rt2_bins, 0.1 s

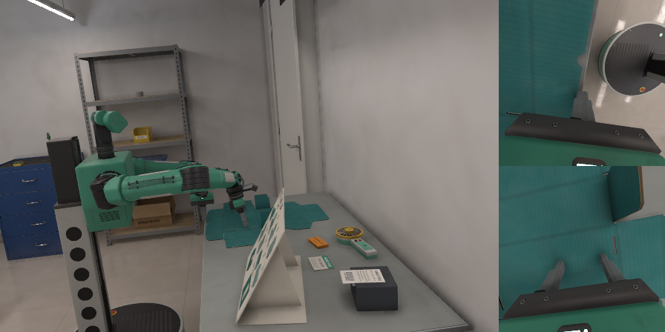R 629 -143 16, 21 -3 -98, -13 -99 0, 70. L 453 11 12, -1 -1 -100, -99 13 1, 0. Base. Camera 347 -1884 647, 18 96 -21, 98 -20 -9

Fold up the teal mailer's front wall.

0 128 128 128 128 128 128 92 129 128 130 128 127 127 255 128 128 128
